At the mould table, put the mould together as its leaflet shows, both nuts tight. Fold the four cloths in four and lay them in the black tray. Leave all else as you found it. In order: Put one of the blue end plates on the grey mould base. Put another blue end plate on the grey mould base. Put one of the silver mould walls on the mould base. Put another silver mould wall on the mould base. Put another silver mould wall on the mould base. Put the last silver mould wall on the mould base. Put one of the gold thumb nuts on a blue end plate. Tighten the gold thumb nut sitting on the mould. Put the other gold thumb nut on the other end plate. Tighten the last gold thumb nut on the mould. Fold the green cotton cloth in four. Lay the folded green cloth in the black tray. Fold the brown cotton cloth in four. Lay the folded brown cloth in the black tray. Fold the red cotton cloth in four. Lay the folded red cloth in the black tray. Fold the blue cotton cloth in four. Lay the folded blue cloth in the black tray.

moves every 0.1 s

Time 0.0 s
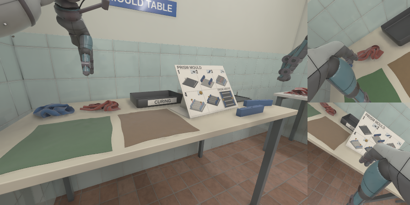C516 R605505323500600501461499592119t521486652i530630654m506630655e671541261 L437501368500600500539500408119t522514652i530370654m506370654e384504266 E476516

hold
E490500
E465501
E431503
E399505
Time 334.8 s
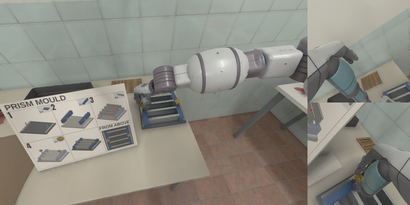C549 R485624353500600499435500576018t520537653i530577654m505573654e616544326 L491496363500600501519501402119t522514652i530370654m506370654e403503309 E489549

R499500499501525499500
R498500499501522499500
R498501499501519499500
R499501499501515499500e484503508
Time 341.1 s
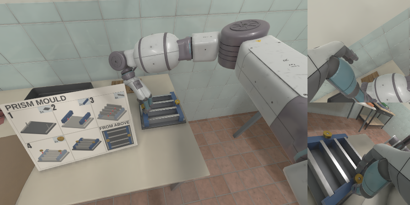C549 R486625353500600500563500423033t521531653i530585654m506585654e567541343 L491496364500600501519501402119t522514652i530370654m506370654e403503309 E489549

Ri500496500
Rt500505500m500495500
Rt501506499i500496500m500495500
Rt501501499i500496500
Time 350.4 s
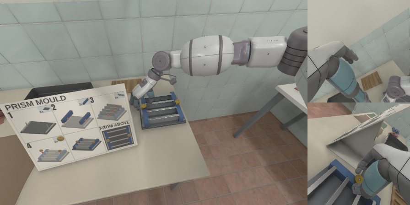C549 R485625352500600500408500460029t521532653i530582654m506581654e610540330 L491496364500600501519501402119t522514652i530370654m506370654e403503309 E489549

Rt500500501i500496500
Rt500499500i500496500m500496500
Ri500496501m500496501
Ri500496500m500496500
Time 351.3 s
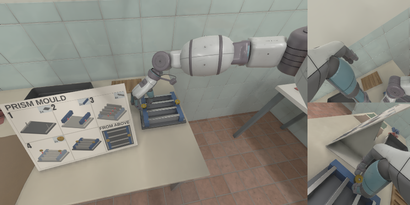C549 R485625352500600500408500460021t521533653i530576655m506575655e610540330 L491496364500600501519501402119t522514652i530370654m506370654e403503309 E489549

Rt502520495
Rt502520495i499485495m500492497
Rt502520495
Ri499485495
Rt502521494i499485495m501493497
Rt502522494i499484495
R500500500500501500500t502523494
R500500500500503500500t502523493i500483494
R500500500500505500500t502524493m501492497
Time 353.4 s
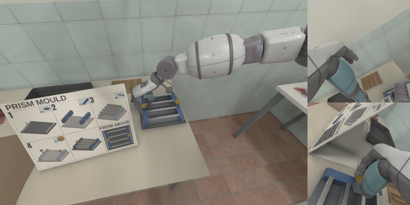C549 R485625352500600500400500498018t520535653i530572654m506576655e614531328 L491496364500600501519501402119t522514652i530370654m506370654e403503309 E489549

hold
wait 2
Rt503514497i500493498m500493498
Rt500499500i500499500m500499500
Ri500501500m500501500
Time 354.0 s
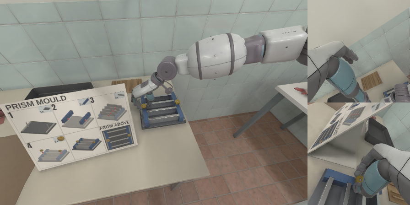C549 R485625352500600500400500501019t519535653i530572654m506576655e614530328 L491496364500600501519501402119t522514652i530370654m506370654e403503309 E489549

hold
Rt500500499i500501499m500500499
R500500502t500499500m500501500
Rt500495500i499504500m500505500
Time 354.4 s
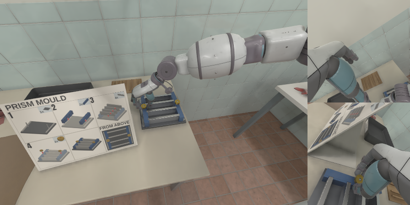C549 R485625352500600500400500501024t519533653i530575654m506578655e614530328 L491496364500600501519501402119t522514652i530370654m506370654e403503309 E489549

Rt501492500i499512500m500510499
Rt502491500i499516500m500510499
Rt502496500i500511500m500506499
Rt501501500i501504500m500502500
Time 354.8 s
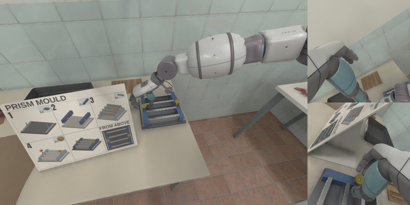C549 R485625353500600500400500501043t521526653i530590654m506589654e614530328 L491496364500600501519501402119t522514652i530370654m506370654e403503309 E489549

Ri501499500
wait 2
R500491500
R501482500
R504472500e508485494
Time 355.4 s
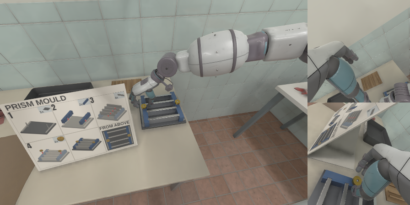C549 R485621352500600500400500501041t521527653i530589654m506589654e615529327 L491496364500600501519501402119t522514652i530370654m506370654e403503309 E489549

R508469500500501500500
R514465501500504500500
R520466501500508500500
R526466502500511500500e528482478
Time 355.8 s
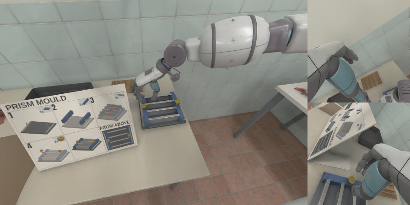C549 R492607353500600500400500509041t521527653i530589654m506589654e622523322 L491496364500600501519501402119t522514652i530370654m506370654e403504309 E489549

R531468502500511500500e529482476
R533469502500511500500
R532468502500511500500
R531469499499511499500
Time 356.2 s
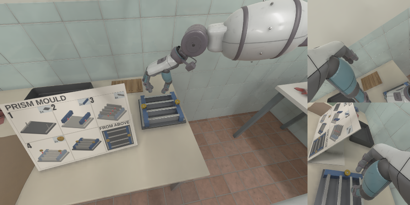C549 R505594354499600501403499524041t521527653i530589654m506589654e634517311 L491496364500600501519501402119t522514652i530370654m506370654e403503309 E489549

R529468497499512499500e526489472
R527467494499512499500e524489472
R524465491500513500500e522491472
R522465487500513500500e521493472
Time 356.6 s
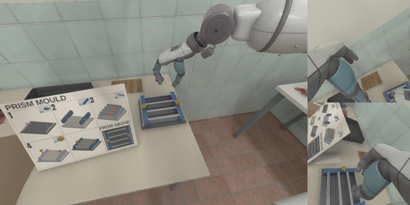C549 R515581351499600500409499541041t521527653i530589654m506589654e644514299 L491496364500600501519501402119t522514652i530370654m506370654e403504309 E489549

R520464485500513499500
R519467485499512499500
R516470487500511499500
R514475489500509500500
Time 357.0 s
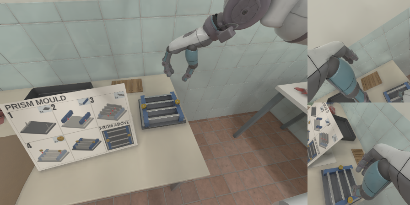C549 R523567345500600501417499556041t521527653i530588654m506589654e651512289 L491496364500600501519501402119t522514652i530370654m506370654e403503309 E489549

R512478491500508500500e509507488
R510482492499506499500
R507487494499505499500
R504492497
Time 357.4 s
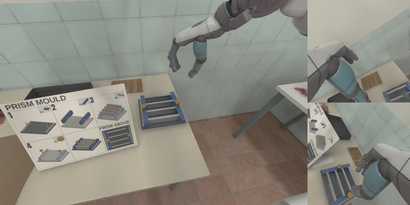C549 R526561342500600500422500562041t521527653i530588654m506589654e655514285 L491496364500600501519501402119t522514652i530370654m506370654e403503309 E489549

hold
hold
hold
hold
B499502500
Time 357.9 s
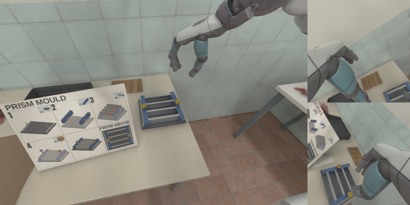C549 R527560342500600500422500562041t521527653i530588654m506589654e655514285 L491496364500600501519501402119t522514652i530370654m506370654e403503309 E489549

B499504500
B498506500
B497508500
B496510500
